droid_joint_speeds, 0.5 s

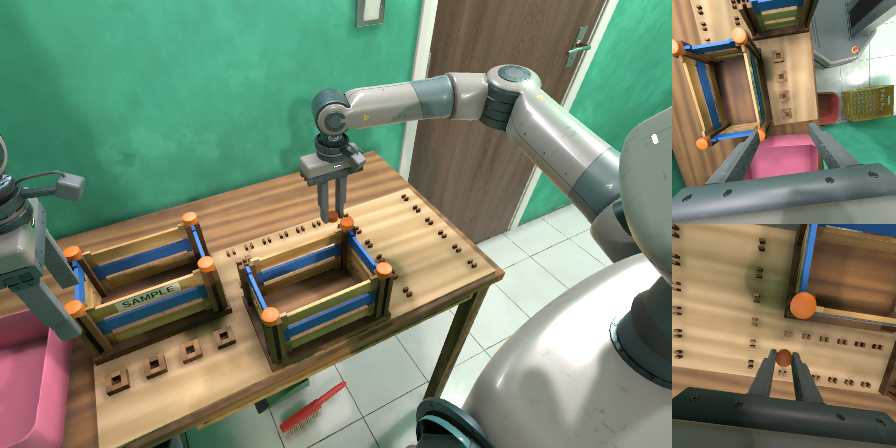R joints 97 21 -96 89 -83 86 73, 640 -61 110, 0 -1 -100, 9 100 -1, 28. L joints 113 65 -97 100 102 -102 -59, 553 449 238, 0 0 -100, -100 9 0, 90. Torso joints 626. Camera 61 303 713, 62 -40 -68, -54 -84 1

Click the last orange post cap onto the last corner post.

[0.11, -0.45, 0.09, -0.21, 0.13, 0.08, 0.24, 1.00, 0.00, 0.00, 0.00, 0.00, 0.00, 0.00, 0.00, 0.29, -0.001]
